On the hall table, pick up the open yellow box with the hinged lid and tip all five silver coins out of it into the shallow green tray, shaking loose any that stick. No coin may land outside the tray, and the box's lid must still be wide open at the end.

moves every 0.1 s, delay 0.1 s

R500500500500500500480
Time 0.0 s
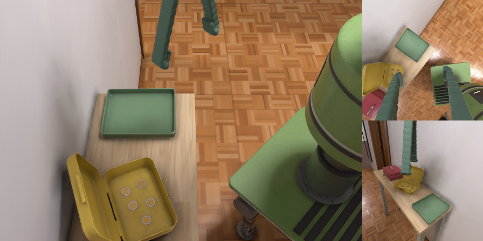C553 R504629400500600500571500571140e582489400

R497504494498501500500
R492511484496502500460
R487520474493503499460
R483526466490505498460
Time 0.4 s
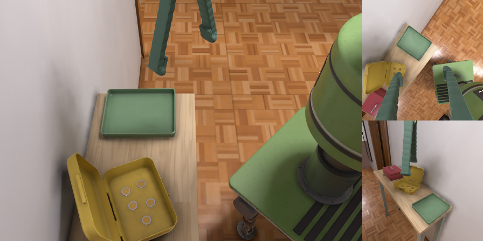C553 R502633395500600496572503569138e579490399

R482529464488506498460
R482532463487506499460
R482534464486507499460
R482536465485507498460
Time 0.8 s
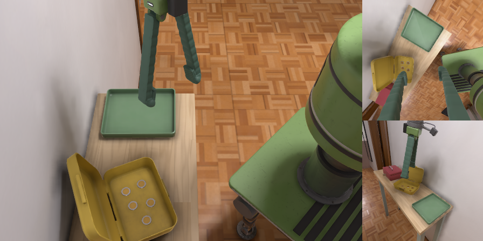C553 R494646379503598479578511561105e565499398

R484538467484507497460
R485539470483508497460
R487540474483508496460
R490541479483507496460
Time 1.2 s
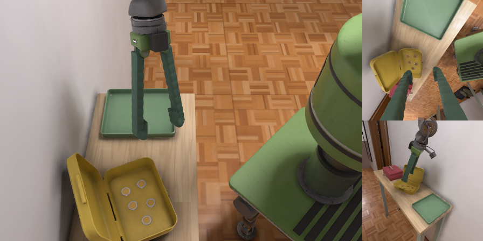C553 R487663365506590456585518549069e548514400

R492539484484507496463
R495536490485507496500
R497530494487506497500
R498522497491504497500
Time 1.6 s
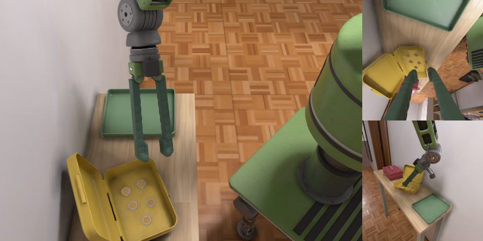C553 R485680359508577437591521536033e534535406

R499512499495503498500
R500505500
hold
R500500500500500501500
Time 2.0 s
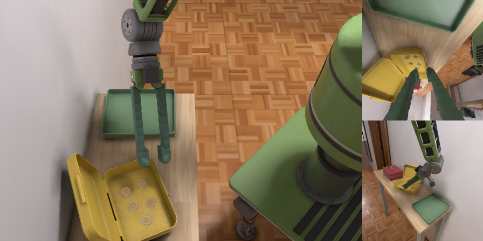C553 R484685358507573432593521532027e530544409

hold
hold
R501504500
R501511500
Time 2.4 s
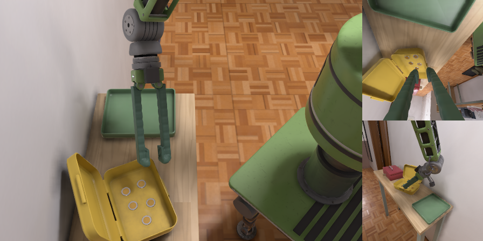C553 R484685358507573432592521532027e531544409

R501518499
R501523499500501500500
R502524499
R501522500500501500472
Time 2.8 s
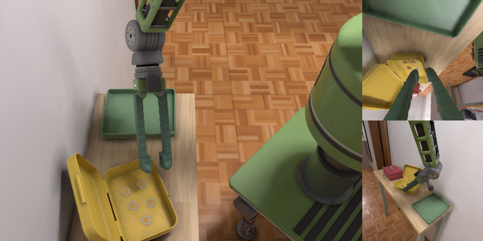C553 R485695358507572431593521531027e528551409

R500518500
R501515500
R501510500
hold
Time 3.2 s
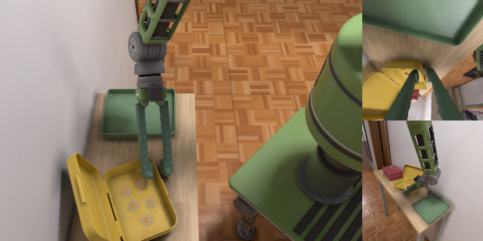C553 R485701358506572431593521531027e526556410

hold
hold
hold
hold
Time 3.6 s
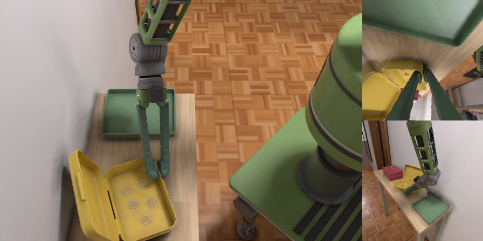C553 R485701358506573432593521531003e526557410

hold
R500492500
R500483502500500501500
R503477512502501502500
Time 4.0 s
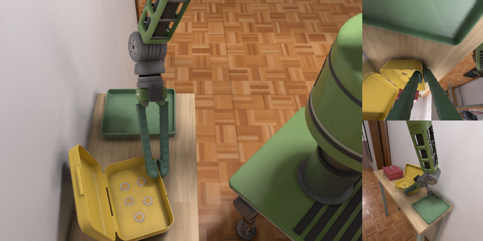C553 R485699358506573432593520530002e526556409

R506475524504502503500
R506477535506503503500
R507481543508504502500
R508483546510504502500
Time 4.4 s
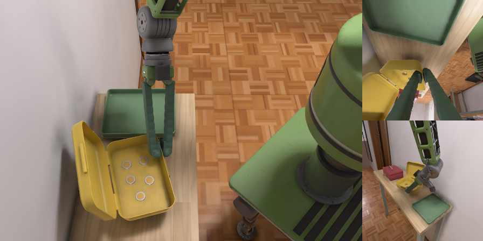C553 R487689370501579438594521528002e532541413

R508483547511504502500
R506483547511504502500
R505483547511504501500
R504482547511504501500
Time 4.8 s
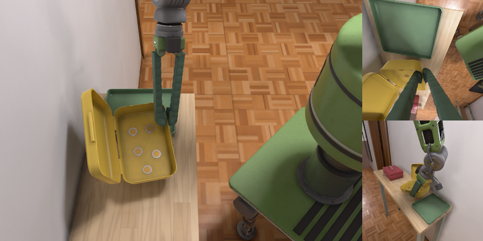C553 R491682391494588453595520525002e541527418

R503482547511504501500
R502482548512504501500
R501482548512504500500
R502483548512504500500
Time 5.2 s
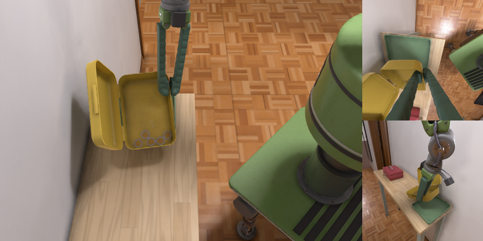C553 R492674412491595470596516521002e550516421

R501484549512504501500
R500485549512504501500
R498486548512504501500
R496488545511503501500
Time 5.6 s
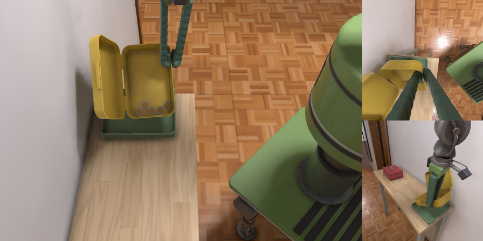C553 R493667435489599490598512518002e557509424

R494489540510503501500
R494492531508503501500
R495495522506502501500
R497497512
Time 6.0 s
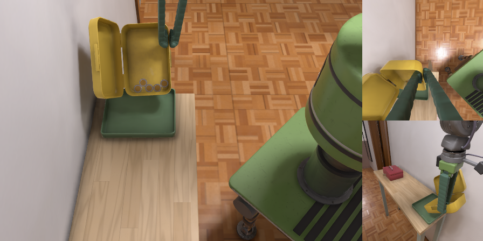C553 R491664448489599502598510515002e559508425

hold
hold
R500499500500500502500
R500499500
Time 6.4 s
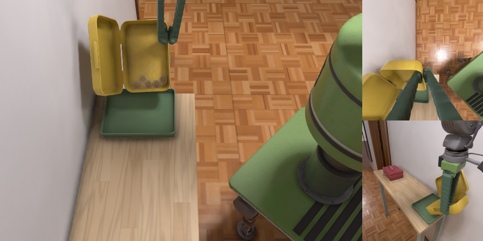C553 R490664450489599504598510515002e559509425

hold
hold
R499501496503500500500
R500502492508500500500
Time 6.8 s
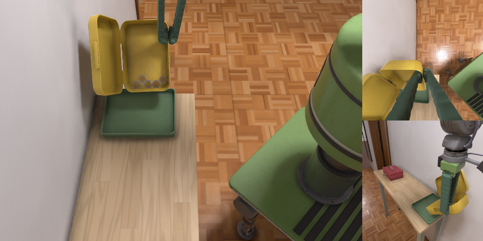C553 R490664450489599506598510515002e558508424

R500500487511499499500
R499496484513499498500
R499495482514499497500
R499495480515499496500
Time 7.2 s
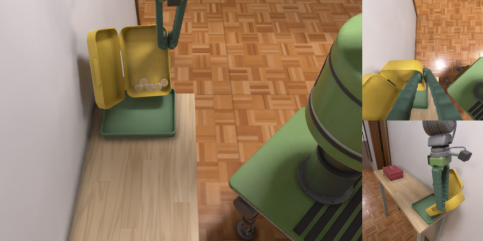C553 R490663445492597524598504517002e556508415

R499494480516498498500
R499494481515498500500
R500495483513499502500
R500496485511499503500
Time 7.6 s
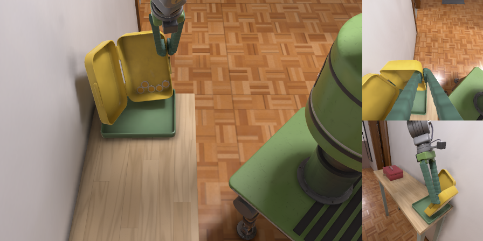C553 R490661436494588547598496519002e552510400

R500497486510499502500
R500496487509499502500
R499496488508499502500
R500497488508499502500
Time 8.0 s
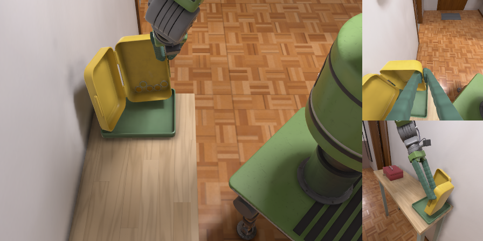C553 R490660430491578561598496520002e550514387

R500496488508499501500
R499495487508499501500
R500495487509500502500
R500495488509500502500
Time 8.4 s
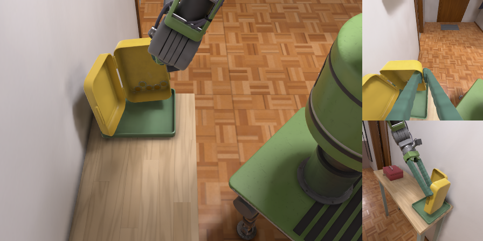C553 R490658425489571570598495520002e548517380

R500495487509499502500
R499495488508499502500
R500495488509499501500
R500494488509500501500
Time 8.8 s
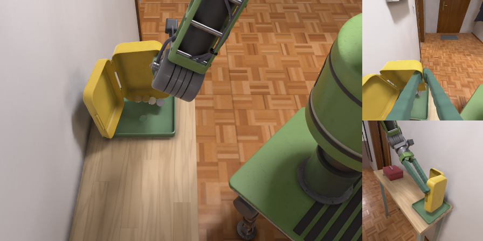C553 R490656419488558580598493520002e546524369

R500494488508500501500
R500494491506499501500
R500496495504499501500
hold
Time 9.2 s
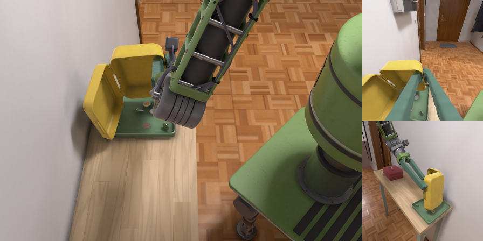C553 R490654415487551585598492520002e545528364

hold
hold
hold
R500500499499500501500
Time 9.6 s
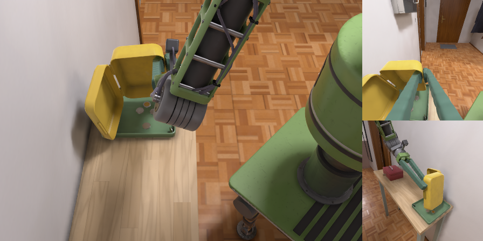C553 R490654415487550586598492520002e545529363

R500501496496500501500
R501501493492499501500
R502502489488498500500
R502503487485498499500
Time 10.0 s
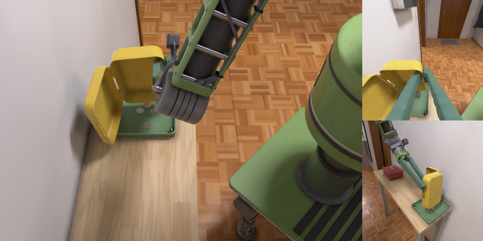C553 R490655412486557581597493522002e547526365

R502504485483499498500
R502505484482499498500
R502505484482498498500
R503505484483498498500
